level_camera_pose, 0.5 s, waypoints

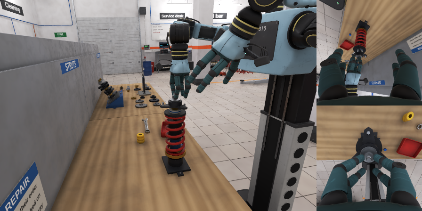R 78 182 686, 0 100 0, -19 0 98, 17, tips 18 -17 131, 19 16 131, -19 15 131, -19 -17 131. L 140 93 497, -36 85 39, -73 0 -68, 112, tips 19 66 131, 19 -66 131, -19 -66 131, -19 66 131. Base. Camera 1264, -1 31 95, 100 3 0
R519545421500600500481500598017t500500500i500500500m500500500r500500500 L535523374464585539427500432112t500500500i500500500m500500500r500500500 B500500500

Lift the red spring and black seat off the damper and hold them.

R519545421500600500481500598000t500529484i500459471m500461475r500539476
